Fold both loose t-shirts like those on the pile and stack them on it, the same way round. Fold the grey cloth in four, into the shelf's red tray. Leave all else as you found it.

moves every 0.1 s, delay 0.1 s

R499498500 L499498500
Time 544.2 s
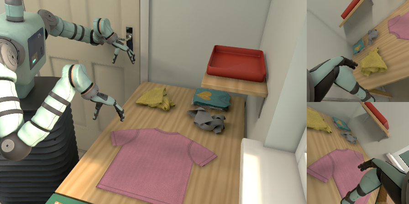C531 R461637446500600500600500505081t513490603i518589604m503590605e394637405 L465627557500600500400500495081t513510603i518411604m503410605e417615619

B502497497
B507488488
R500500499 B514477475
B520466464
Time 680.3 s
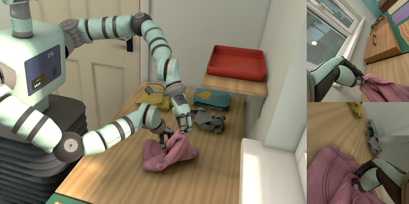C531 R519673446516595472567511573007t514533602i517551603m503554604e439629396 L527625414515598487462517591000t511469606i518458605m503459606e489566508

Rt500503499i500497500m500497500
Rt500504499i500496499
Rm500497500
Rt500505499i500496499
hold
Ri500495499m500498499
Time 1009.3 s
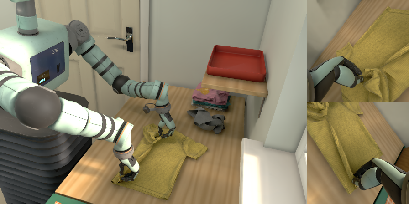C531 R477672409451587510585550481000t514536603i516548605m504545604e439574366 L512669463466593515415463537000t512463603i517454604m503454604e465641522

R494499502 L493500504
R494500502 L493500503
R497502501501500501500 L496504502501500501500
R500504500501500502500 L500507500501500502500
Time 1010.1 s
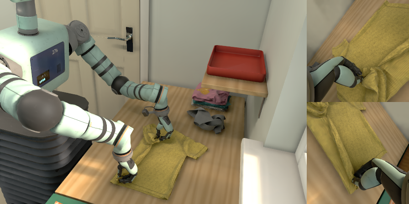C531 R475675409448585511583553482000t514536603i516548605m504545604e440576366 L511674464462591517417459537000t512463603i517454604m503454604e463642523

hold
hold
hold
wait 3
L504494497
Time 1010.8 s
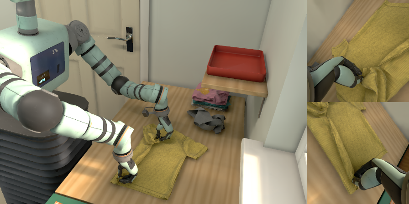C531 R475675409448585511583553482000t514536603i516548605m504545604e440577367 L510674464462591517416459537000t512463603i517454604m503454604e463642523

L509490494500500501500
L511489493501500502500
L511490493501500502500
L509496494501500502500
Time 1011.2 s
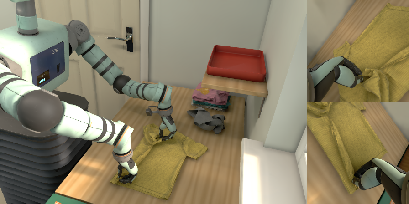C531 R475675409448585511583553482000t514536603i516548605m504545604e440577367 L514671462461590517417457536000t512463603i517454604m503454604e467639519

L507502496501500502500
L507504496501500502500
L508504495501500503500
L508505495501500503500
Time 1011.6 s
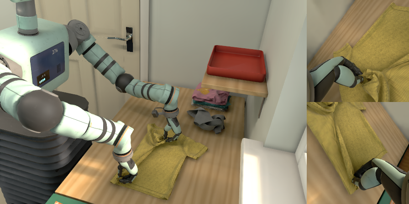C531 R475675409448585511583553482000t514536603i516548605m504545604e440577367 L518672459457588519419453536000t512463603i517454604m503454604e470635515

L506504496501500502500
L503502498
hold
L499498501
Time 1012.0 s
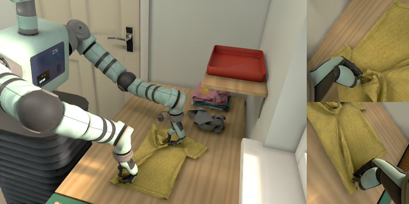C531 R475675409448585511583553482000t514536603i516548605m504545604e440577367 L521674457454586520421450535000t512463603i517454604m503454604e472631511

hold
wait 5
R500499500t501515494 L500498501t503485493i500510496m501504498
Rt500506498i501493498m500500499 L501498500t502494497i500505498m501501499
R501499500t499496501i501500500m500504501 L501497500t501505501i500499500m501497501
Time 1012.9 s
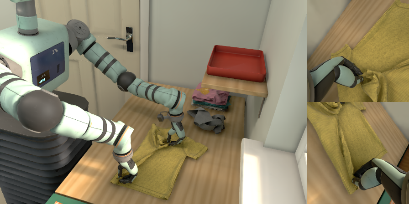C531 R476675409448585511583553482000t514536603i516548605m504545604e440577367 L521674457454587520421450535000t512463603i518454604m503454604e472631511

Rt499492501i501502500m500505501 L501497500t500509502i499496501m500496501
R501498500t499488502i500505500m500508502 L501497500t500513502i500492501m500492501
R501498500t499491501i500504500m500504501 L501497500t500509501i500495501m500496501
R503498499i500505500m500504500 L504496500t500506500i500495500m500496500
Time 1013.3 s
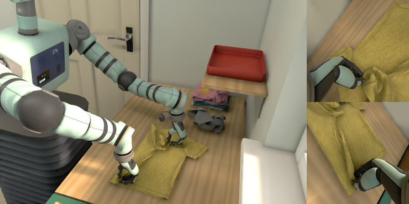C531 R476675409448585511583553482007t513530604i518550605m504550605e440577367 L522674457454587520421450535007t513470604i518450605m504450605e473630511

R506497498500500499500t500498500i500503500m500502500 L506495499499500499500i500498500m500498500
R507497498500500498500t500498500i500503500m500503500 L506495499499500498500t500502500i500497500m500497500
R507497498t500498500i500503500m500503500e503499504 L507495499t500502500i500497500m500497500
R507497498499500498500t500497500e503499504 L507494499499500498500t500502500
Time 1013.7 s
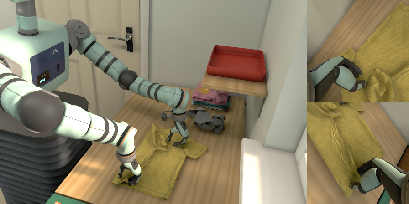C531 R479675408450586511584552482017t513525604i518554605m504554605e440577367 L525672457455587519420451535017t513476604i518446605m504446605e474628510

R508495498499500497500i500502500m500502500 L507493499499500497500t500503500i500497500m500497500
R509488497498501494500t500497500i500502500m500502500 L509487499497502493500
R512480495497502489500t500497500i500503500m500503500 L511480499494504489500t500503500i500497500m500497500
R512478496497503487500m500503500 L511478499493504487500t500503500
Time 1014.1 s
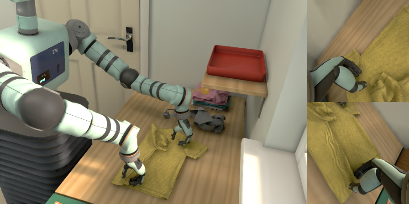C531 R483672407454588510586547480022t512522604i518557605m504557605e440575367 L529669456461590518418457537023t513478604i518442605m504442605e476626510

R513479496497503487500t500498500i500502500 L512480499493504487500m500498500
R520486493496503488500 L517489499493505488500
R526495491496503489500i500501500m500501500 L521498498493506488500
R529499490496503489500 L523502498492507488500
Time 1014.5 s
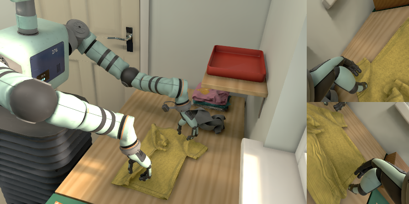C531 R491665404473596507592528474027t512519604i518559605m503560605e438570366 L537662455480597510414478547028t513481604i518440605m504440605e476627515

R530499490496504489500t500499500 L523502499492507488500t500501500i500499500
R529498490496504489500 L522501500492507488500
R528498490497504489500e507510507 L521501499491506488500
R529498490497504488500e507510508 L521501499491506488500
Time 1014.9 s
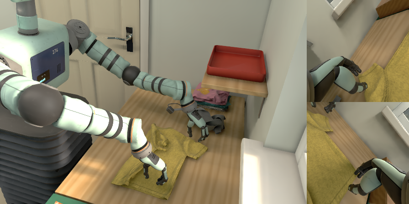C531 R505665399489599503594512468029t512519604i518560605m503560605e440574368 L548664453499600500418499557029t512481604i518440605m504440605e477627519

R527499491496504489500 L520501499492506489500
R516499494497502493500 L512500500495504493500
L503499501
hold
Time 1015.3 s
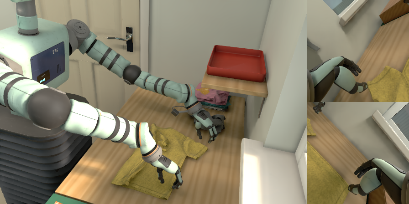C531 R517665395503600499593497463029t512519604i518560605m503560605e443578371 L557665453513599489424517563029t512482604i518439605m504440605e478627520

hold
hold
hold
R499506500500500501500 L499506499501500501500
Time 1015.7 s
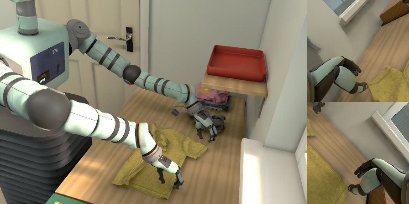C531 R517665395504600499593496463029t512519604i518560605m503560605e443578370 L557665453513598489424518563029t512482604i518439605m504440605e478627520

R499513500501500502500 L498513498502500502500
R499515500501500502500 L498515497502500503500
R499514500501500502500 L498514497502500502500
R499513500 L498512499
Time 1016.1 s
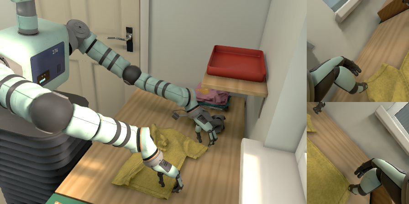C531 R517670395501600500593499463029t512519604i518560605m503560605e444581372 L557670452510599491424514563029t512482604i518439605m504440605e478626517

R499511500 L498510500
R499509501 L498509501
R498509501 L498508501
L499504501
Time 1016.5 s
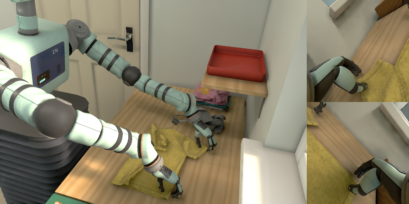C531 R517676395500600500593500463029t512519604i518560605m503560605e444586373 L557676451510599492424513563029t512482604i518439605m504440605e477626515

R499501500
Rt501499500 Lt500501501
Rt501501500i500498500m500498500 L499502500t500499501i500502500m500502500
Rt501504500m500499500 Lt500498500m500501500
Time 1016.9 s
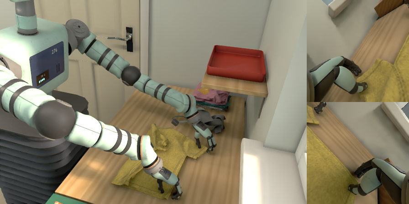C531 R517677395500600500593500463029t512519604i518560605m503560605e444587373 L557676451510599492424513563029t513481604i518439605m504440605e477626514

Rt500502500i500499500m500499500 Lt501491498i500506499m500504499
Rt501505500i500498500m500499500 L499502500500500500500t501498500i500501500m500501500
R500500500t501511498i500494499m500496499 Lt501494499i500503499m500502499
Rt500501500i500501500m500500501 Lt501489497i500507498m500504499
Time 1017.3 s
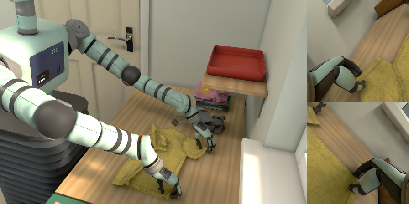C531 R517677395500600500593500463025t512521604i518558605m503559605e444587373 L556677451509599492424512563021t513476603i518443605m504443605e477626514

Rt501507498i500496499m500497499 L499501501t502482494i499512496m500507498
Rt500497501i500501501m500499501 Li499510497
Rt500501500i500498500m500499500 Lt501492498i500505499
Rt500505499i500497499m500499499 Lt500500501i500501501m500501500
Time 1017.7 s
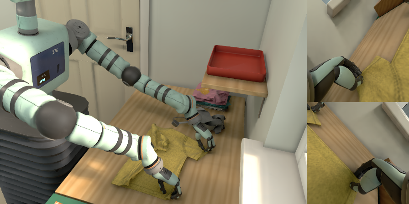C531 R517677395500600500593500463018t513525604i518555605m504556605e444587373 L557678451509599492424512563001t514464600i517452602m504449603e477626514

Rt501508499i500494499m500497499 Lt500503502i500499501m500500501
Rt500505499i500497499m500498499 Lt499504502i500499501
Rt501508498i500495499m500497500 Lt499504502
Rt501509497i500494498m500496499 Lt499506502i500497501m500499501
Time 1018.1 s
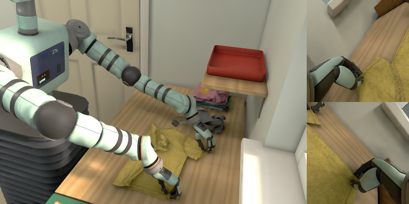C531 R517677395500600500593500463009t513530603i518551604m504554604e444587373 L557677451510599492424513563003t514466602i517451604m504449604e477626514

Rt501513495i499492497m500495498 Lt499506502i500496501m500498501
Rt501511496i499492498m500495499 L498499501t500502501i500499500m500500501
Ri499493498 Lt500497500i500503500m500501500
Rt501508497 Lt501494499i500505499m500503499
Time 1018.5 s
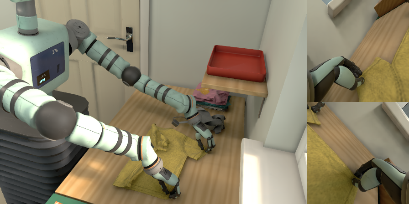C531 R517677395500600500593500463001t514535602i517548604m504549603e444587373 L557677451510599492424513563007t513467602i517448604m504448605e477626514

Rt501510496i500492497m500497499 Lt501492498i500506499m500503499
Lt501488495i500509497m500505498
R498499500t501511495i500491497m500497499 Lt501488495i500509497m500505498
Rt501513495i500490497m500497499 Lt501487494i500510496m500505498
Ri500489496
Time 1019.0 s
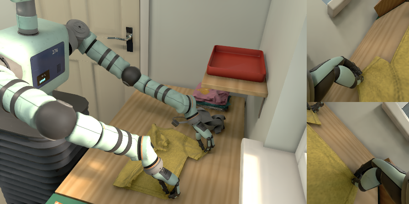C531 R517677395500600500593500463000t514535602i517548604m503548603e444587373 L557677451510599492424512563000t514463602i518452604m504452603e477626514

Rt501514494m500496499
Ri499488496
Rt501514494 Li498511496m500504499
Rm501496498 Lt501487494
Rt501515493i500488495m501495498 Li499511496
Rt502516493
Lt502486494
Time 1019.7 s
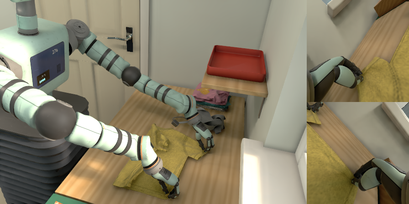C531 R517677395500600500593500463000t514535603i517548605m504547604e444587373 L557677451510599492424512563000t513462602i517452604m503454604e477626514

hold
Ri499487495 Li499512495
Lm501504498
L498499500
hold
R499498501 L498496501
R498495501499500498500 L498491501
R497492501499500496500 L497487502
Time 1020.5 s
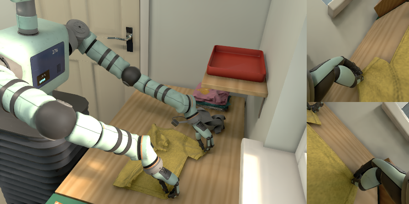C531 R517677395500600500593500463000t514535603i517548605m504547604e444587373 L556677451510599492424512563000t514462602i518451605m504453604e477626515

R497490501499500496500 L497485502499500499500
R497491501498500497500e500496500 L496484502498499498500
R496492502498500496500e500497500 L492482503498498498500
R495493502498500496500 L489481505498497497500
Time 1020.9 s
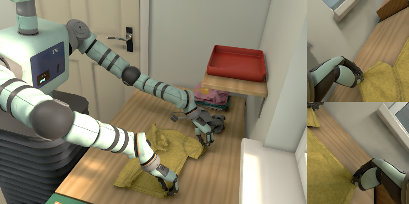C531 R516674395506600498593493464000t514535603i517548605m504547604e443585371 L555670452511599490423515562000t514462602i518451605m504453604e477627518

R494494502498500496500 L487482505498496497500
R493494503498500495500 L484484505498496498500
R493495503498500495500 L483485506498496498500
R492496503498500495500 L482487507498496497500
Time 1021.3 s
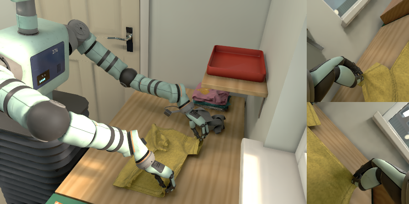C531 R514672396513599495592486464000t514535603i517548605m504547604e442585369 L549663454516598488420520557000t514462602i518451605m504453604e473633525

R492496503498500496500 L481489508498496497500
R492496504498500496500m500495498 L479490508498497497500
R491496504498500495500 L478492508498497497500e488512511
R491497504498500495500 L478494508498496498500e487512510
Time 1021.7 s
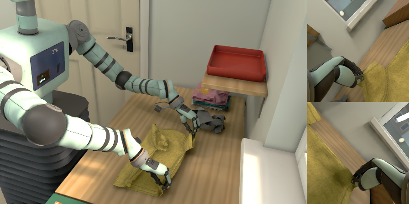C531 R511670397520598492591478465000t514535603i517548605m504546604e440586367 L541659457522597486418526552000t514462602i518451605m504454604e467639530

R491498503499500495500t501517493 L478495508498496498500e485512508
R491499503499500495500 L477497507499496497500
R491499504498500496500 L477499507499496497500
R491500504498500496500i500486494e500506501 L478501508499497497500
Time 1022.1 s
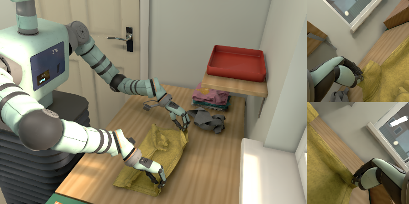C531 R507670399527596490589471465000t514535603i517548605m504547604e438589365 L531658460527595485417531546000t514462602i518451605m504454604e459645534

R491500504498500495500e500506501 L479502508498497497500
R491501504498500495500 L480503508498496497500
R492502503498500495500m500494498 L480505507499496497500
R493502503498500495500 L481507506499496497500
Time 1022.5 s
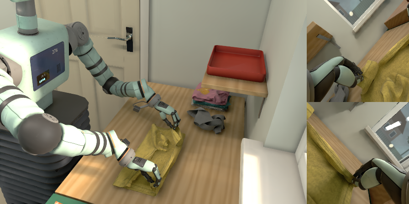C531 R504671400534593487587463466000t514536603i517548605m504547604e437591365 L522659464532593484416536540000t514462602i518451605m504454604e450651538

R493502503498500495500 L483508506499496497500
R493502503498500496500t502517492 L485509505499496497500
R494503503498500496500i500486494 L486511504499497497500
R495503502498500495500e495516500 L488511504498497497500
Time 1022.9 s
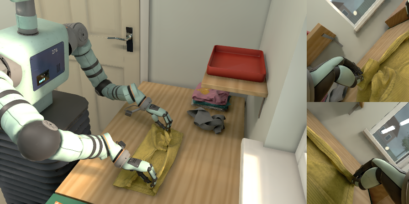C531 R501672401540590484584457467000t514536603i517548605m503546605e436596364 L515663466537592485415540534000t514462602i518451605m504454604e440655539

R496503501498500495500e493518499 L490511504499496497500
R496504501498500495500e494517500 L492512503499496497500
R497504501498500495500e494516501 L495513501499496496500
R498503501498500496500e495513501 L497511501499497497500
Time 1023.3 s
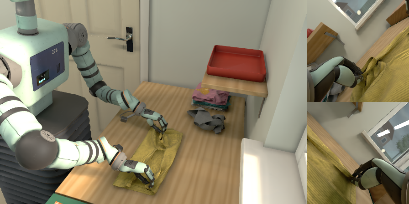C531 R500674402547586481580449468000t515535603i520547605m503546605e433603364 L512669467543589485416545529000t514462602i518451605m504454604e432657540

hold
hold
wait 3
R500499500
hold
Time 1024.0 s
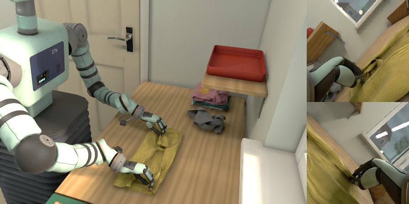C531 R500675402549585480579447469000t515536603i520547605m503546605e432606364 L511671467545588486416547527000t514462602i518451605m504454604e430658540

hold
L499499500
R498498500t500513495i497490496m500496498e496505498 L498499501t501489495i499511496m500503499
R497498501t499502499i498497499m500501500 L498499501t501494497i499508497m500502499
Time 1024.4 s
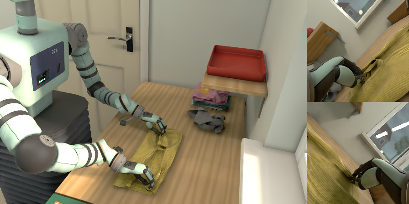C531 R500675402549585480579447469000t515536603i520547605m503546605e432606364 L511672467545588486416547527000t514462602i518451605m504454604e430658540

Rt498494501i498502500m500503500 L498499501t500504501i499502500m499498501
R498499500t499490501i499506500m500507500 L498499501t499512502i499496500m499494501
R497499501t499492501i499504500m500504500 L497499501i499497501
R495498502t500492500i500506500m500506500 L495498501t499512502i500494501m500494501
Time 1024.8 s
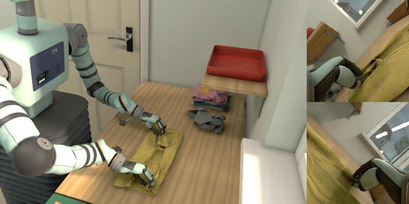C531 R499675402549585480579447469008t513529604i518550605m503550605e431608364 L511672468545588486416547527005t513468603i518451605m503450604e429658540

R492497503501500501500t500497500i500503500m500502500 L493497502t500506501m500497501
R491497503t500496500i500504500m500503500 L491497503t500504501i500496500m500497501
R491498503500500501500i500503500m500503500 L491497503i500498500m500498500e496500504
R491498504500500502500t500497500 L492497503t500502500i500498500m500497500e497500504
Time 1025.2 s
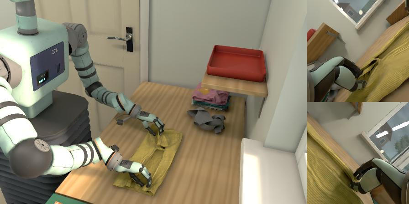C531 R496675403548586481580448469017t513524604i518555605m503554605e430608362 L508671469544588486416547527018t513476605i518445606m503446606e427658541

R492496504501499502500t500497500i500503500m500503500 L493496504m500498500e498500504
R493488505502496504500 L494490506501505503500t500503500i500497500m500497500
R493480507502492507500t500497500i500503500m500503500e502473491 L496483507503511507500t500502500i500498500m500499500
R494477508502490509500e503466491 L497479508504514508500t500503500i500497500m500497500
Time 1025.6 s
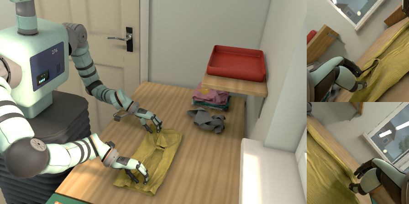C531 R493672405544588485584453471023t513522604i518558605m503557605e429606361 L505668470541590484416544532023t513478605i518443606m503443605e427658545

R494478507503491508500e501469492 L497480507504513508500
R496486504502495505500 L498487504502508505500
L499495501
R499498501
